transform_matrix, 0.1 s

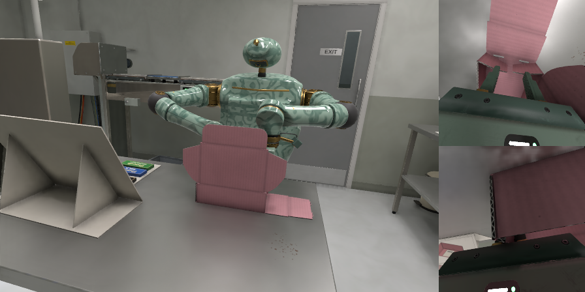R 583 -107 25, 64 1 -77, -2 100 0, 9. L 563 89 71, 1 -1 -100, 100 1 1, 50. Base. Camera 1331 143 400, -93 -24 -28, -27 96 4
right matrix: -0.769 -0.023 0.638 0.583 -0.018 1.000 0.014 -0.107 -0.639 0.000 -0.770 0.025; gripper: 0.009
left matrix: -0.012 1.000 0.012 0.563 1.000 0.012 -0.006 0.089 -0.006 0.012 -1.000 0.071; gripper: 0.050
base: 0.000 0.000 0.000

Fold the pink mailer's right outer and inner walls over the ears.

right matrix: -0.770 -0.022 0.637 0.584 -0.019 1.000 0.012 -0.107 -0.637 -0.003 -0.771 0.014; gripper: 0.007
left matrix: -0.012 1.000 0.000 0.564 1.000 0.012 -0.003 0.090 -0.003 0.000 -1.000 0.060
